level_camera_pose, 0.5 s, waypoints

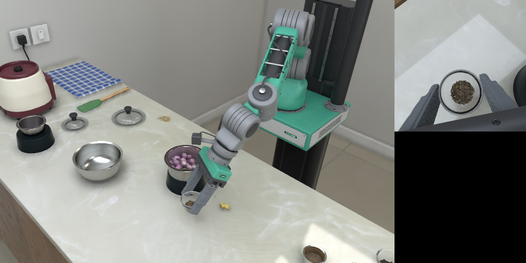R 3 721 739, -46 87 -18, -31 3 95, 64. Camera 1655, 2 56 83, 100 -3 0
R501680435454587482469503595064

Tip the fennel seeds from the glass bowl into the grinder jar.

R498661444445582483510526596060
